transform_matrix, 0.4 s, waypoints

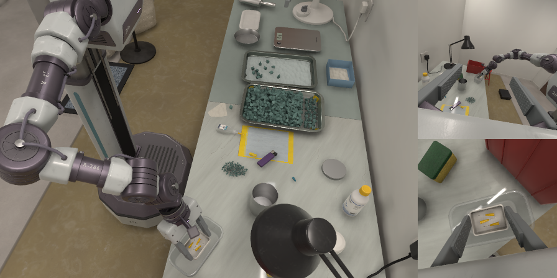R 435 -549 60, 42 -21 -89, -45 -90 0, 69. L 526 33 458, -14 -99 -7, -99 13 5, 104. Camera 522 -817 898, -12 60 -79, 98 18 -1
right matrix: 0.793 -0.446 0.416 0.435 -0.395 -0.895 -0.208 -0.549 0.465 0.001 -0.885 0.060; gripper: 0.069
left matrix: 0.039 -0.990 -0.138 0.526 -0.081 0.134 -0.988 0.033 0.996 0.049 -0.075 0.458; gripper: 0.104

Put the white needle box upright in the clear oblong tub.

right matrix: 0.792 -0.446 0.418 0.434 -0.394 -0.895 -0.209 -0.550 0.467 0.001 -0.884 0.021; gripper: 0.066
left matrix: 0.038 -0.990 -0.138 0.526 -0.080 0.134 -0.988 0.033 0.996 0.048 -0.074 0.458
